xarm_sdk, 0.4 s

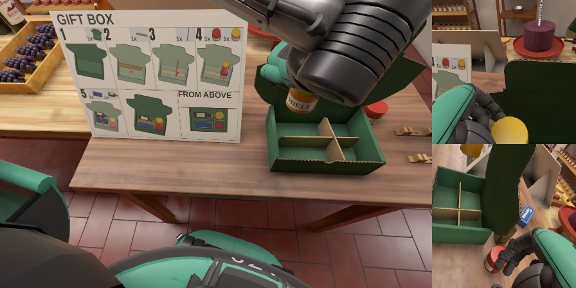R 550 -349 153, -17 4 -98, 28 96 -1, 17, tips 15 31 124, 24 63 125, 6 63 125, -10 40 66, -22 39 60. L 432 -42 214, 34 -38 -86, -73 -68 1, 29, tips 17 -16 124, 14 -75 125, 6 -45 63, -10 -43 56, -22 -42 50. Base. Head 17 51. Camera 131 22 462, 48 18 -86, 29 -95 -4
right.set_servo_cartesian([549.8, -348.7, 153.1, -179.6, -10.3, 163.7])
right.set_gripper_position(153)
right.move_thumb(14.6, 30.8, 123.7)
right.move_index(24.1, 63.1, 125.2)
right.move_middle(6.5, 63.1, 124.9)
right.move_ring(-9.9, 40.0, 65.8)
right.move_little(-21.6, 38.9, 59.7)
left.set_servo_cartesian([431.6, -41.8, 214.0, 179.3, -30.4, -46.9])
left.set_gripper_position(258)
left.move_thumb(16.6, -15.8, 124.2)
left.move_index(13.7, -75.1, 125.0)
left.move_middle(6.3, -44.8, 62.8)
left.move_ring(-10.0, -43.3, 55.6)
left.move_little(-21.8, -42.0, 50.4)
base.move(0.0, 0.0, 0.0)
head.move(17.3, 51.5)

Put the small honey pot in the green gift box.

right.set_servo_cartesian([549.7, -348.5, 153.1, -179.7, -10.4, 163.7])
right.set_gripper_position(151)
right.move_thumb(14.5, 30.0, 124.0)
right.move_index(24.0, 63.2, 125.1)
right.move_middle(6.5, 63.2, 124.8)
right.move_ring(-9.9, 39.9, 65.4)
right.move_little(-21.4, 38.9, 59.7)
left.set_servo_cartesian([458.6, -128.9, 170.2, 179.2, -30.6, -41.4])
left.set_gripper_position(126)
left.move_thumb(16.6, -37.8, 119.2)
left.move_index(16.9, -53.3, 120.2)
left.move_ring(-10.1, -43.5, 55.5)
left.move_little(-21.4, -42.0, 50.3)
base.move(-0.1, 0.1, 0.0)
